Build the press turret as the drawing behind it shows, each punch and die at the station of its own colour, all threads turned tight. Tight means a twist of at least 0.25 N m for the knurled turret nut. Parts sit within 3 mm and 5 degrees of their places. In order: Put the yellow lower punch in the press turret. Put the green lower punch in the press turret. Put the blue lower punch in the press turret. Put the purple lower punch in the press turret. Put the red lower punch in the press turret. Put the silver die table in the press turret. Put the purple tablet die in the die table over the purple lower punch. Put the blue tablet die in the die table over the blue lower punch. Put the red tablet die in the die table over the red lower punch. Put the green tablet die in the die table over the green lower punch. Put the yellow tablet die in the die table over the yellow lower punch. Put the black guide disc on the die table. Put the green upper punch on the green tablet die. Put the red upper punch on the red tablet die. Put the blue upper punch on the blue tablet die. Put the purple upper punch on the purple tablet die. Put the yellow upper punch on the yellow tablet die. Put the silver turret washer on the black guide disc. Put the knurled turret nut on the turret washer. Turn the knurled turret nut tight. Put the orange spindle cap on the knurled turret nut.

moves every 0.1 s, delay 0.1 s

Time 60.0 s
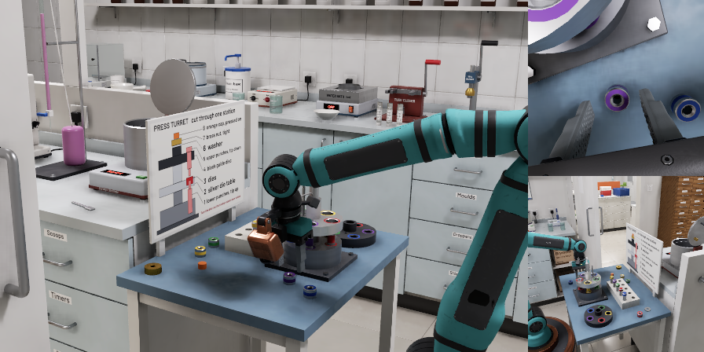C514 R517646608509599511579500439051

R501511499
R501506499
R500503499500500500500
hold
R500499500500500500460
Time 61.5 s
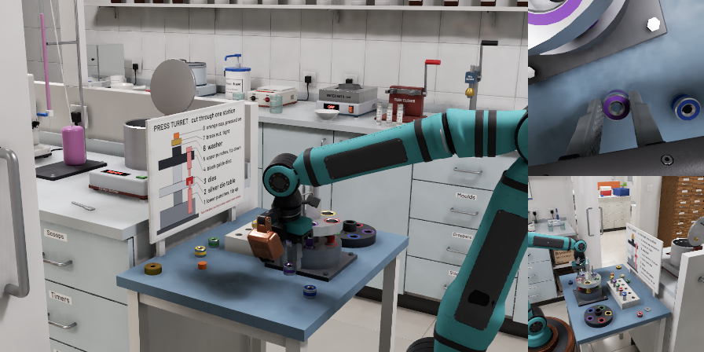C514 R517643608508599511578500438029

hold
hold
hold
R501488500
R501476500
R501459501500501500500
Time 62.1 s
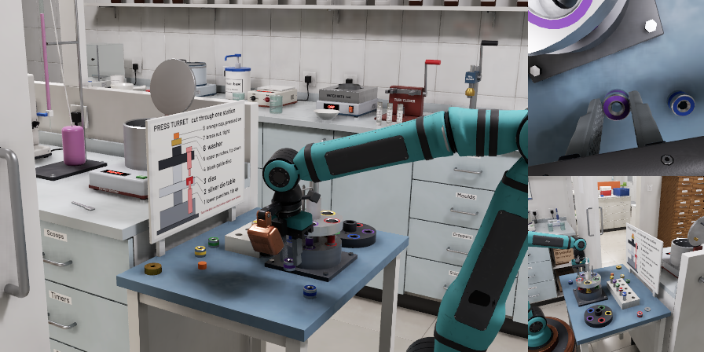C514 R517642608509599511578500438029

R502446502500502500500
R504437505500503500500
R507433509500504500500
R512436516500504500500
R518445524500504500500
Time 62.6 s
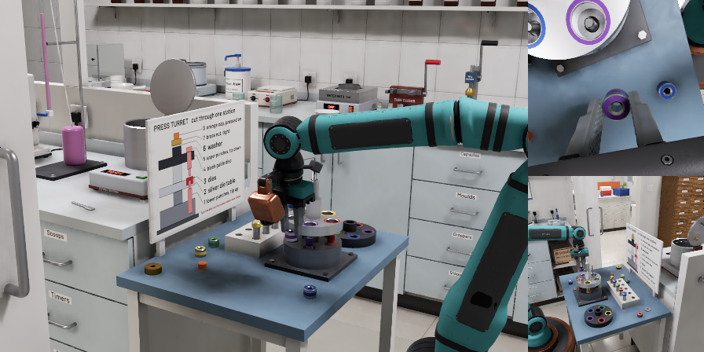C514 R519619610508599510576500435029

R525465534500504500500
R529486541500504500500
R527509538
R521524529501503499500
R513529517
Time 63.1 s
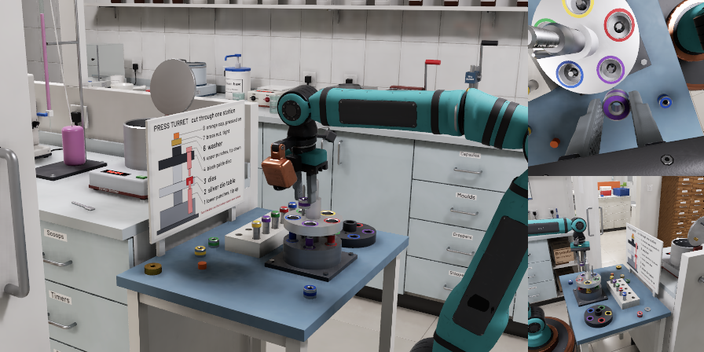C514 R528609624508599509573500431029

R507527508
R503521503
R502516500
R501513500
R501512499
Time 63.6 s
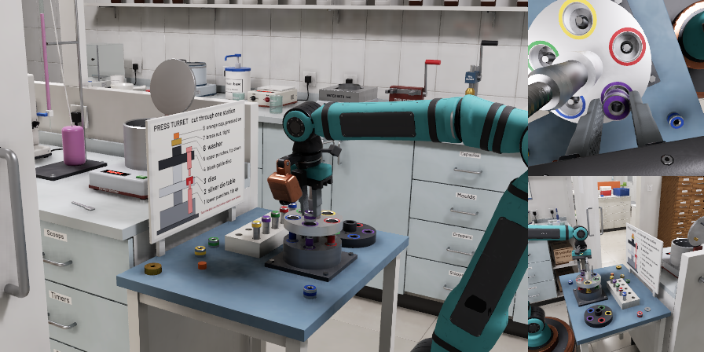C514 R530619627510599510572500430029

R501511499
R500509499
hold
hold
R501500499
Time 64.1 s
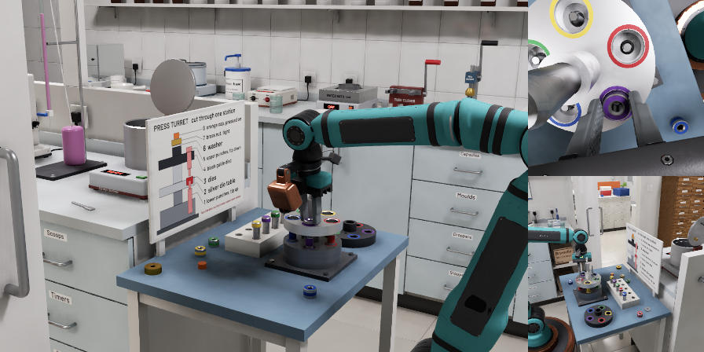C514 R530623627510599510572500430029

hold
hold
hold
R501499500500500500510
hold
hold
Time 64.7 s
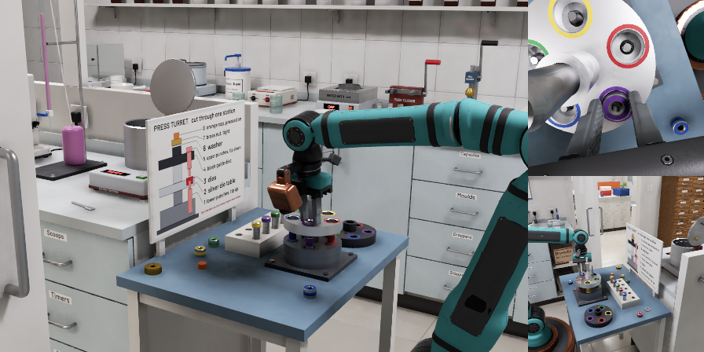C514 R530624627510599510572500430038

hold
R501494499
R500484498
R500475492
R500472482500501501500
R499480468500502501500
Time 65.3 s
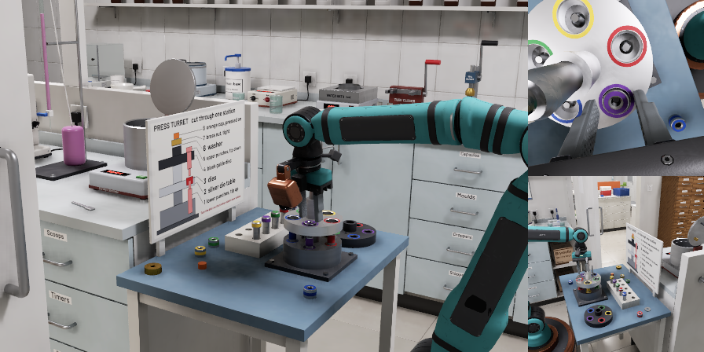C514 R530620626510599510572500430039

R499497453500503500500
R498514443500504500511
R498527439500504500500
R498536441500505500500
R499543444499505500500
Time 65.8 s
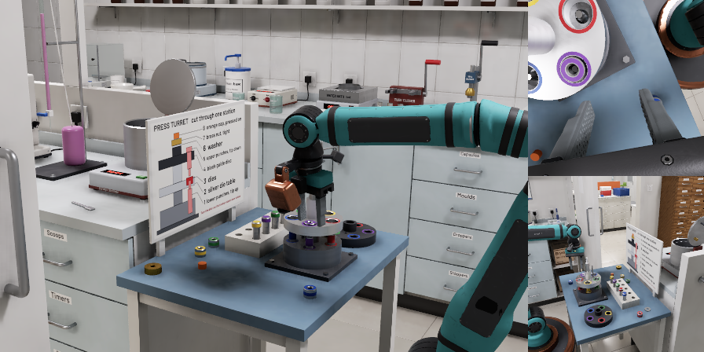C514 R529619609510599510569500428050

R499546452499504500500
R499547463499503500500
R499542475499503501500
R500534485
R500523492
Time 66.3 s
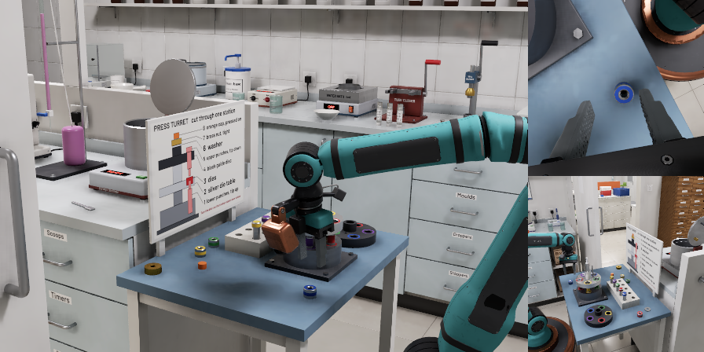C514 R529637591511599510565500424050

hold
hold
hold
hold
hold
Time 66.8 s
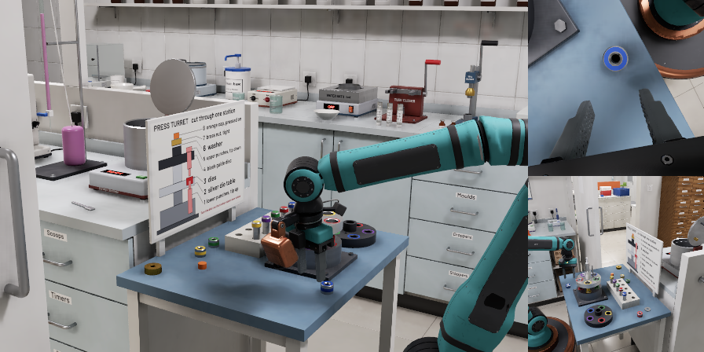C514 R528643589510599509564500423050

R501498500
R504491502
R509484505500500499500
R522487511
R533498517
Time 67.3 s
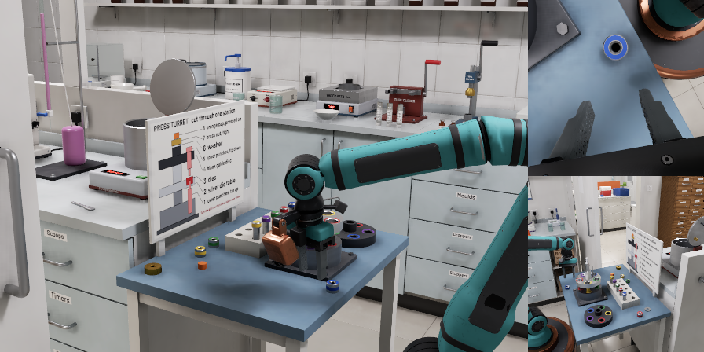C514 R529641590510599509564500423050

R533516518
R525530514
R514533508
R506528503
R502517501
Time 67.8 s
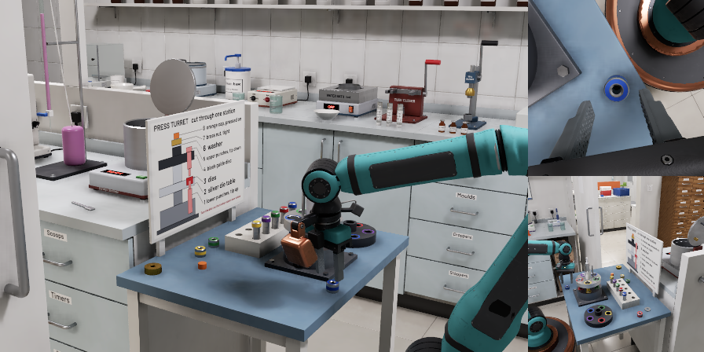C514 R540648596511599508564500423050

R501508500
hold
R500501499500500500460
R500500499500500500460
R500500499500500500460
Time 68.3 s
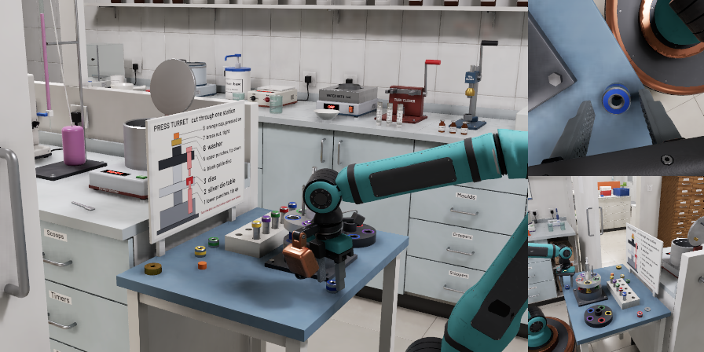C514 R541651596511599509564500423030

hold
R500498500
R500491500
R500483500
R500476499
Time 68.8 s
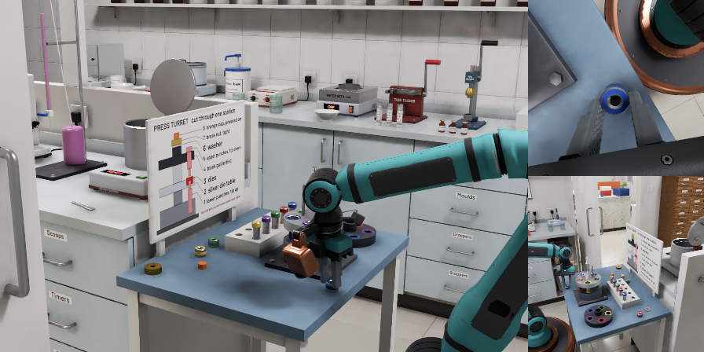C514 R540650596511599509564500423029

R500473499
R500479499
R500487500
hold
hold
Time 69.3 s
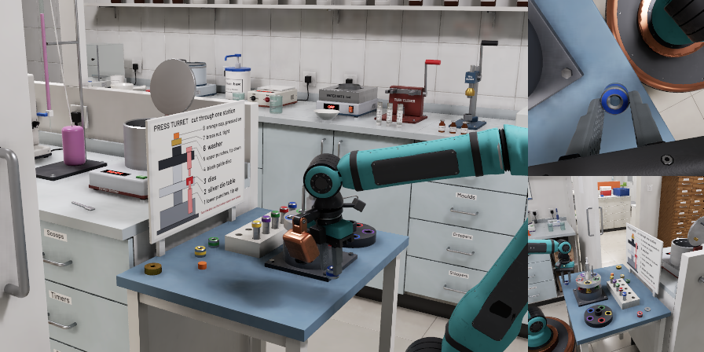C514 R541642596511599509564500423029

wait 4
R500500499
hold
hold
hold
R500505500
R500510500501500500500
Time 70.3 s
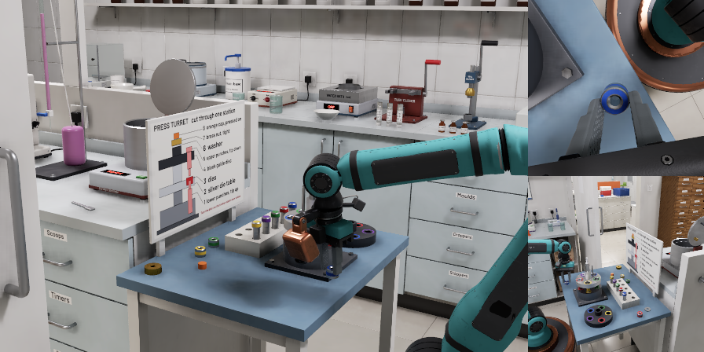C514 R540643596511599509564500423029

R500513500
R500512499501500500521
hold
hold
R500501500
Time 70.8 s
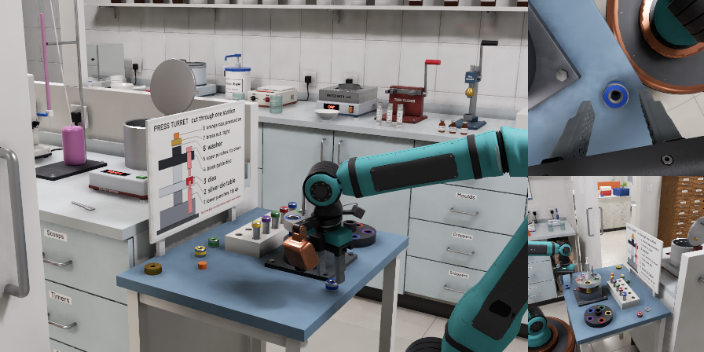C514 R540647596511599510564500423050

R500501500
R500505500
R500509500
R500511500
R500510500
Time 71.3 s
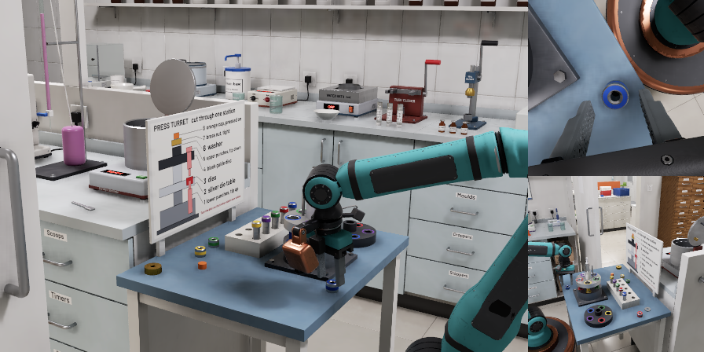C514 R540649596511599510564500423050

hold
R500503499
hold
R500500499500500500460
R500500500500500500460
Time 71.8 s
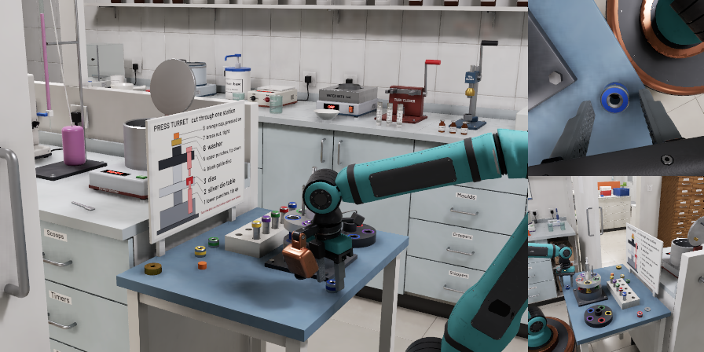C514 R540651596511599510564500423050

R500500500500500500460
R500500500500500500471
R500498500
R500492500
R500484500
R500476499
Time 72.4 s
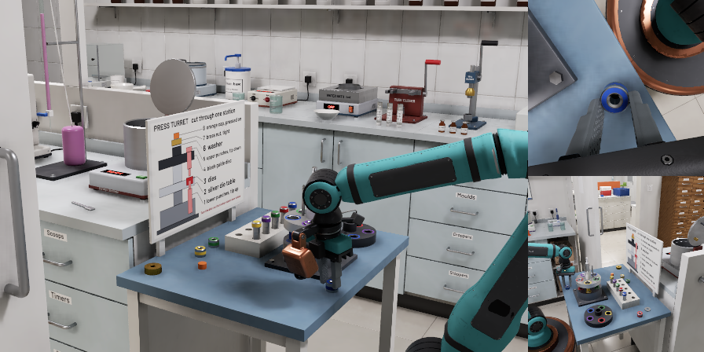C514 R540650596511599510564500423029

R500472499
R500478499
hold
hold
R500498500
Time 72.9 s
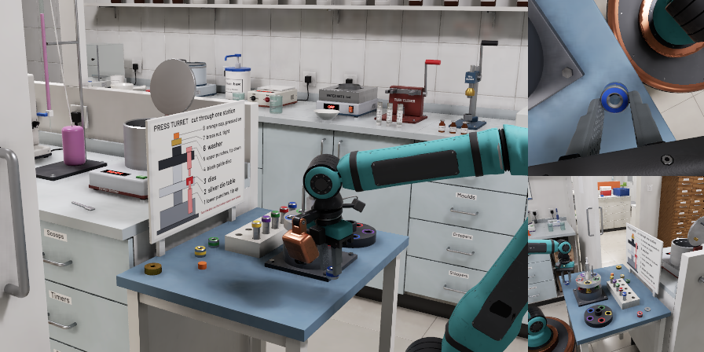C514 R540643596511599510564500423029

hold
hold
R500505500
R500511500
R500514499499500500500
R500513499499500500521
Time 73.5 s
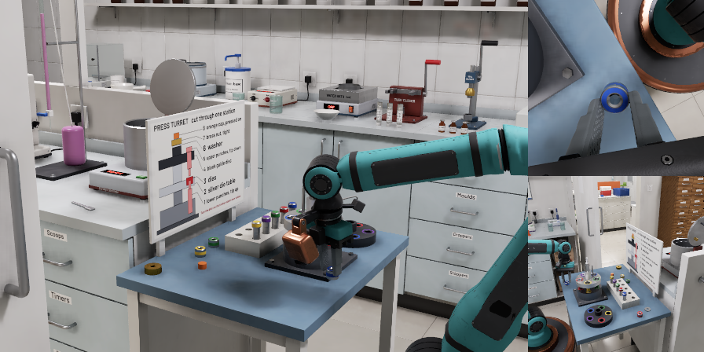C514 R540644596511599510564500423029

R500509499
hold
hold
hold
R501504500
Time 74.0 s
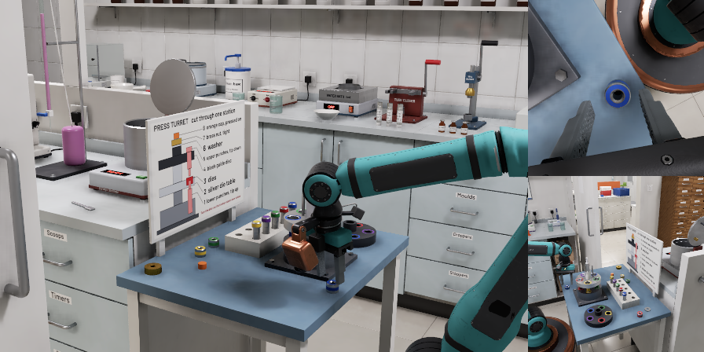C514 R540647596511599509564500423050

R501508500
R501510500
R500509500
R500506500
hold
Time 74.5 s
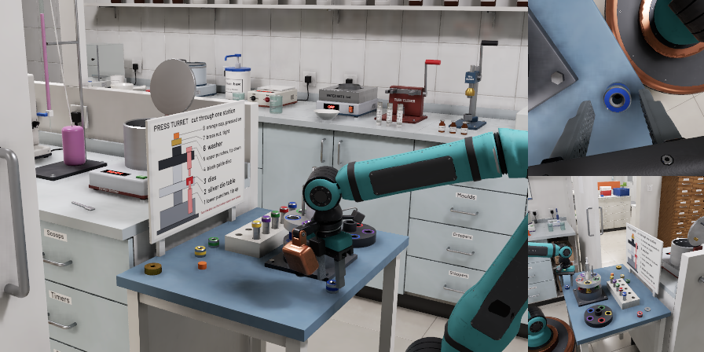C514 R540651596511599509564500423050

R500501499
R500500499500500500460
R500500499500500500460
R500499500500500500460
R500499500500500500471
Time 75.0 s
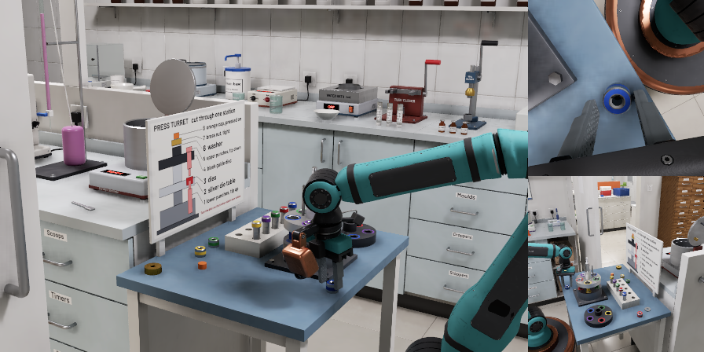C514 R540651596511599509564500423029

R500498500
R500492499
R500484499
R500476499
R500472500
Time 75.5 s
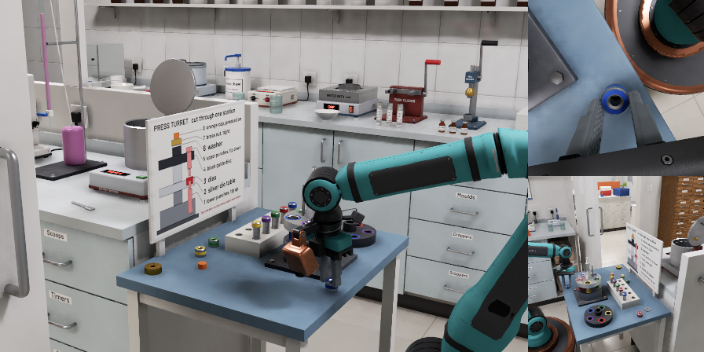C514 R540649596511599509564500423029

R500478500
hold
hold
hold
hold
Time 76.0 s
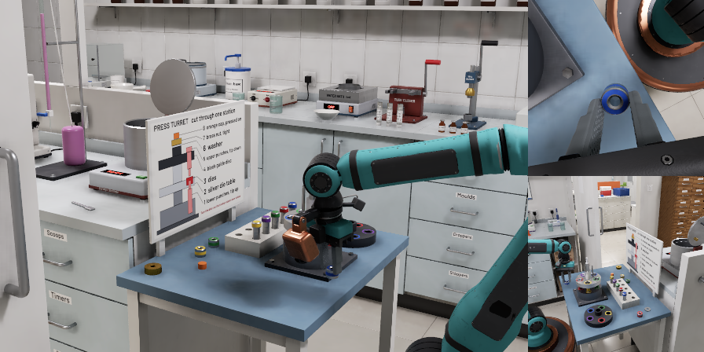C514 R540642596511599509564500423029

R500487500
R500473500500499501500
R499453503500497501500
R497438506500496500500
R493430513500494500500
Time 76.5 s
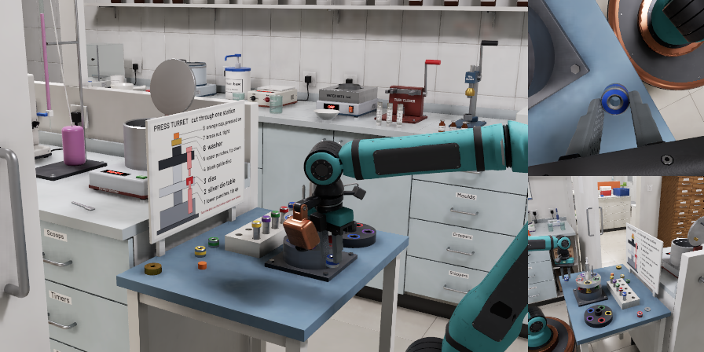C514 R540633597510599509565500424029

R489429520501494499500
R484435531501494499500
R479445541501493499500
R472462553500493500500
R468479561500493500500
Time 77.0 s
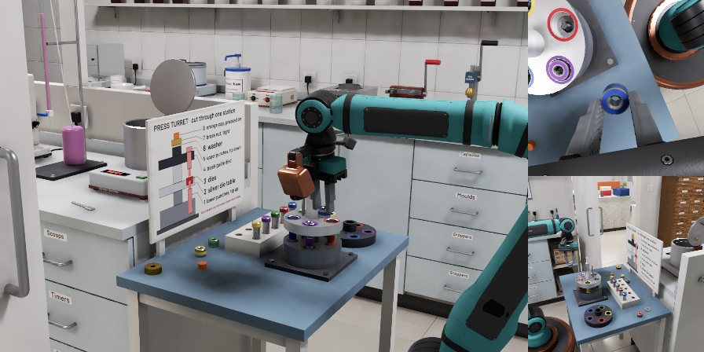C514 R535607607509599510572500430029

R466496566500493500500
R467510566501493500500
R472524557501494500500
R479534543501496500500
R487535526
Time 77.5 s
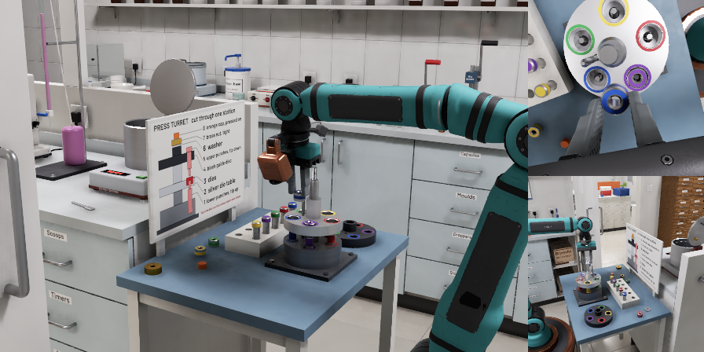C514 R522608632508599510578500437029

R494531512
R498523504
R500518501
R501514500
R501513500
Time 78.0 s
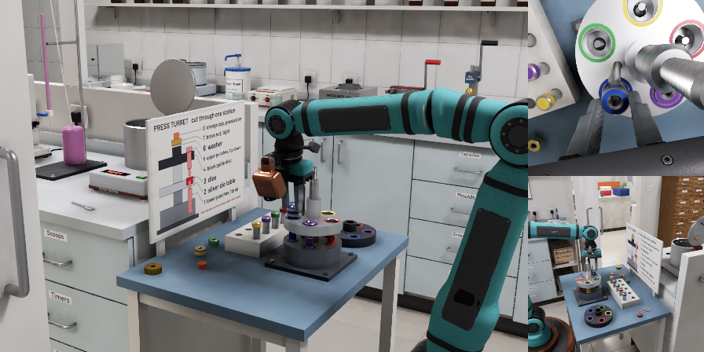C514 R519619637508599510579500438029

R501511499
R501509499
hold
hold
hold
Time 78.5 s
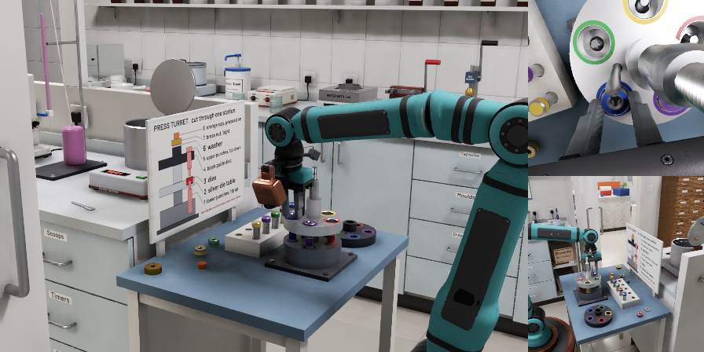C514 R519623637508599510579500438029

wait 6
R501499499500500500510
hold
hold
hold
R501493500
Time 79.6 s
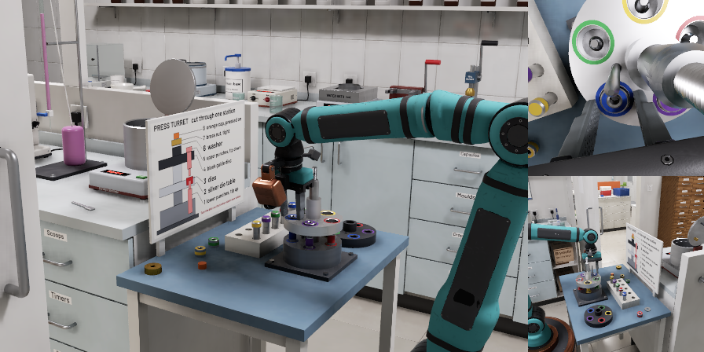C514 R520624637508599510579500438039

R501482500
R500465502500504500500
R499448505500510501500
R497441513499518501500
R493445523499525501500
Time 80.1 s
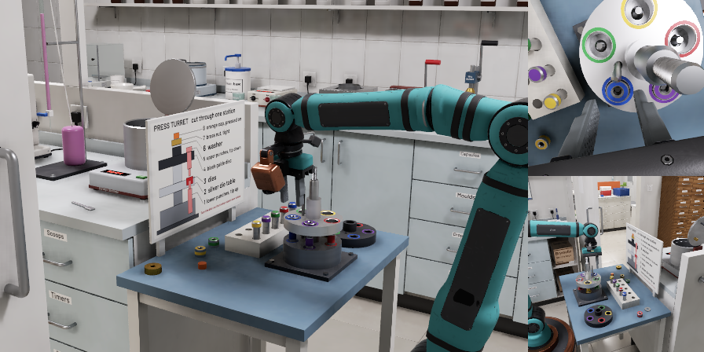C514 R519612638508599510575500434039

R489464536499532501500
R485490548499536502500
R483512557499539502500
R484527561499541503500
R486533563500542503500
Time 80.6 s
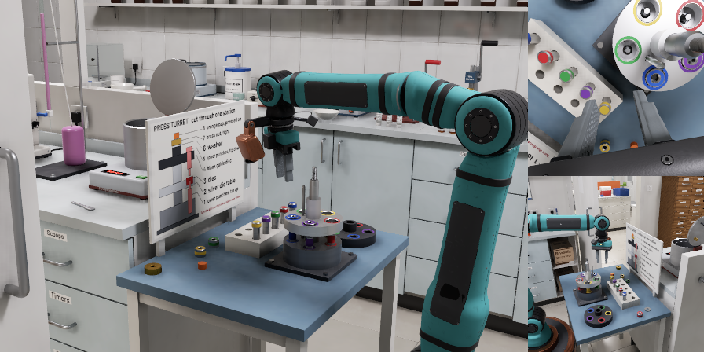C514 R514604655509600504537500407039

R492536565500543503500
R497535566501543503511
R504534567501543503500
R510531568501543503500
R516529568502543503500
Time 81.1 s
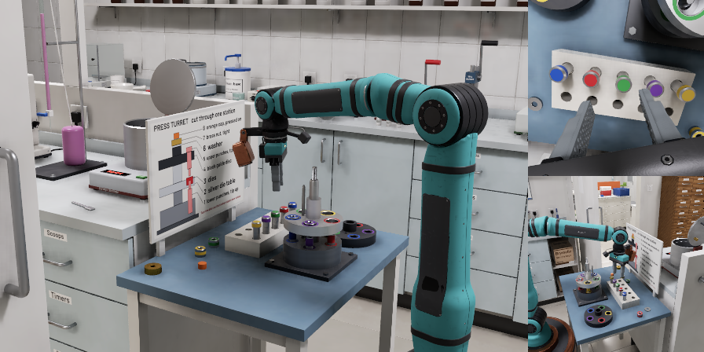C514 R512619684505600498472500404050

R522527568502543502500
R526525567503543502500
R529524566503541502500
R530525565503539502500
R529528559502532501500
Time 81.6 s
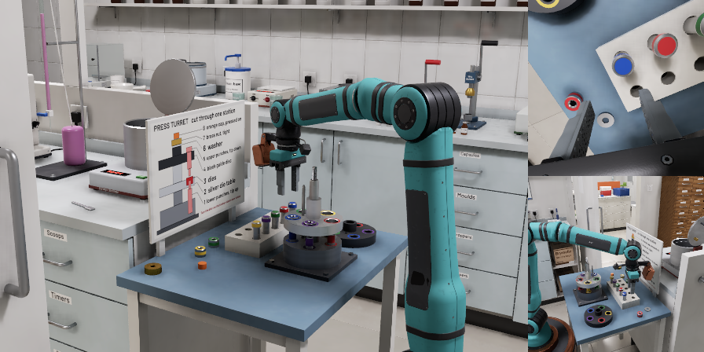C514 R522630712501600499423500436050

R525533550502523500500
R518533537502513500500
R511529522
R506521510
hold
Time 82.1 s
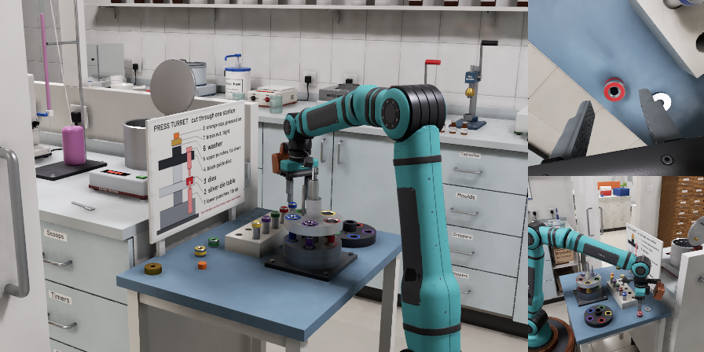C514 R529641726500600500412500453050

R501504500
R500500499500500500500
hold
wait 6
R499504499
R498511499
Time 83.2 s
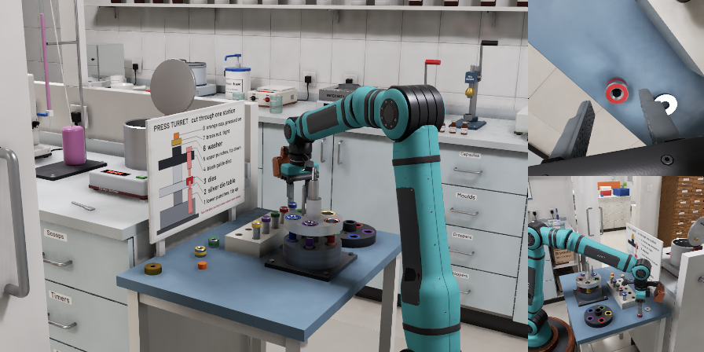C514 R529644727500600500412500453050

R498516499
R499518499
R500515499
R500512499
hold
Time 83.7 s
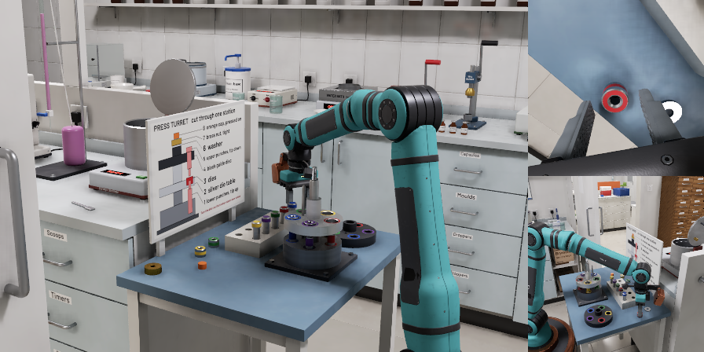C514 R529650727500600500412500453050

hold
hold
R500499499500500500460
R500499499500500500460
R500499499500500500460
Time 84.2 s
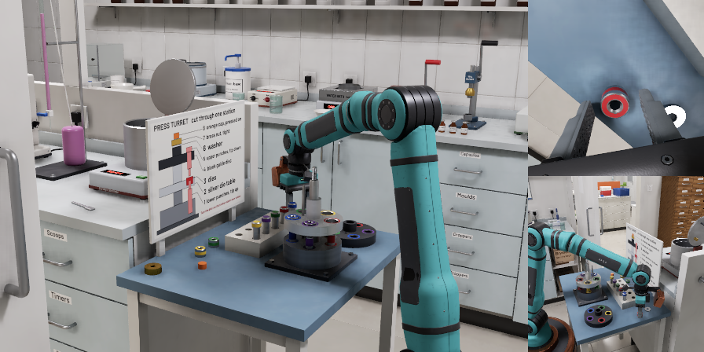C514 R529651727500600500412500453046

R500498499500500500471
R500497499
R500490499
R500483499
R500475499
R500472499
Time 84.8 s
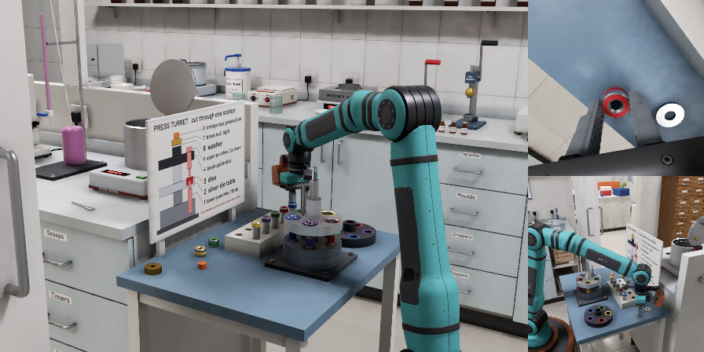C514 R529649727500600500412500453029

R500478499
hold
R500494498
hold
hold
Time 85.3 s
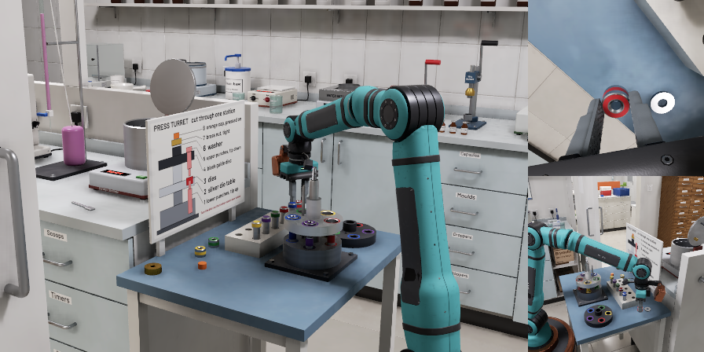C514 R529643727500600500412500453029

hold
R503488495501501500500
R507477489501504500500
R516467473501513500500
R525465458500524500500
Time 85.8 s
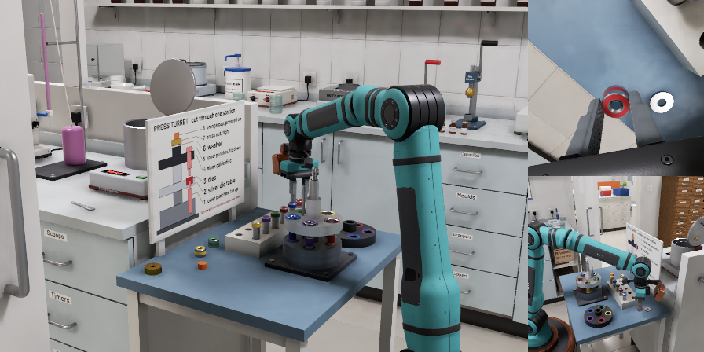C514 R530640726500600500411500454029

R531470447500534500500
R534475442500540500500
R534480440500543500500
R533483438500545500500
R529483436500545500500
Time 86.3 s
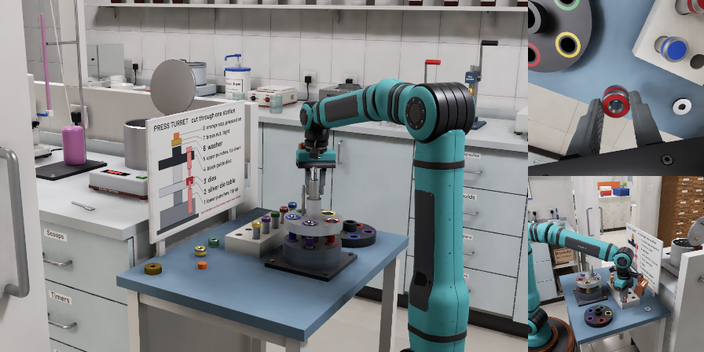C514 R542628704500600500400500503029

R525483435500545500500
R519482433500545499500
R513481432500545499500
R506479431500546499500
R501478432500546500500
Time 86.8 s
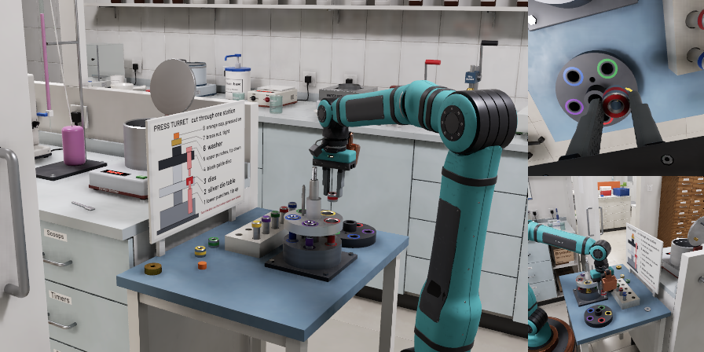C514 R550622680500600501418500557029

R496478432499546500500
R492479432499545500500
R488481431499545500500
R487484431500543500500
R487493435500535500500
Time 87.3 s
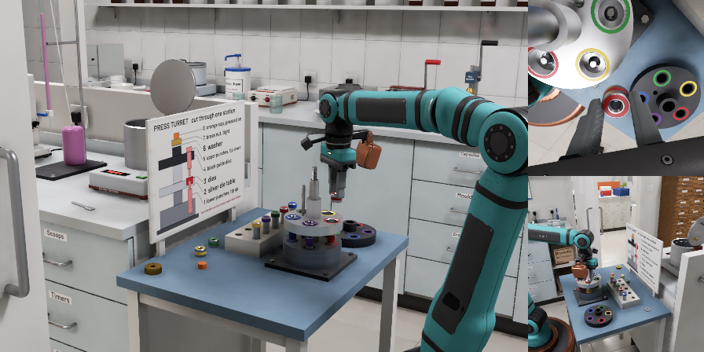C514 R549614653501600501469500595029

R489504443500525500500
R492513461499514501500
R495518478
R497518491
R499516497
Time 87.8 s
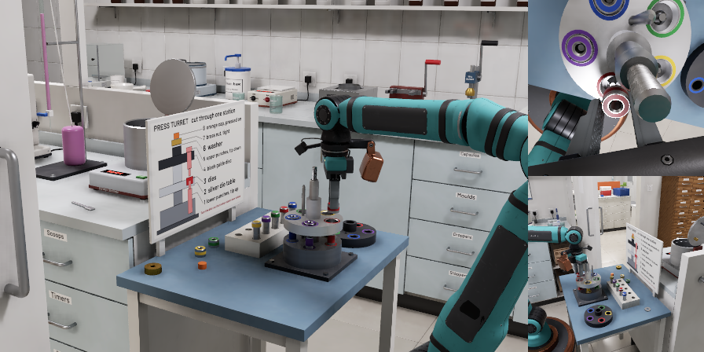C514 R544616633501600500503500600029

R500513499500500500500
R501512499
R500511500
R500510499
R501507499
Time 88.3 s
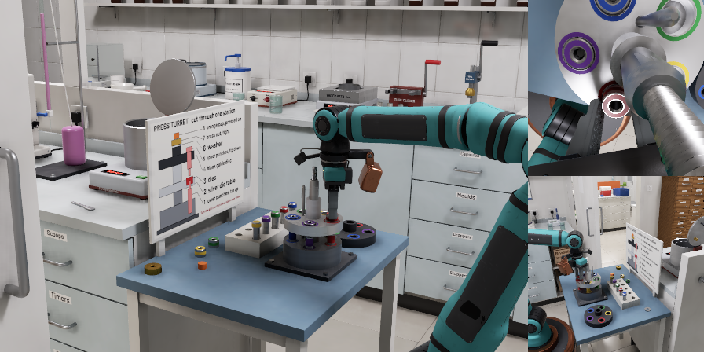C514 R544622632501600500504500600029

hold
hold
hold
R501499499500500500510
hold
